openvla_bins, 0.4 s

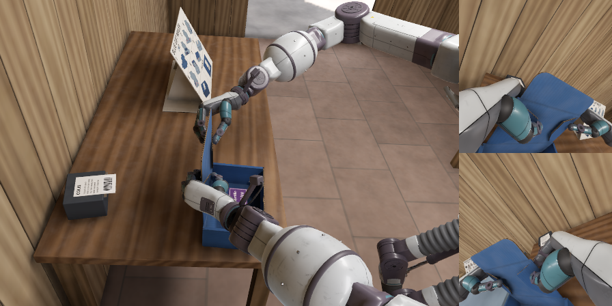R -51 -43 1076, -6 91 -40, -100 -6 1, 0, tips 21 49 151, 29 69 153, 6 69 154. L -58 63 963, 3 -31 95, 100 7 0, 11, tips 23 -43 152, 30 -74 154, 6 -74 153. Base. Camera 1673, 7 -74 -67

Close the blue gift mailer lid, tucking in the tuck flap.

128 128 128 128 128 128 0 127 128 128 128 128 128 128 128 128 128 137 117 128 131 127 17 128 126 128 128 131 127 128 128 128 128 128 128
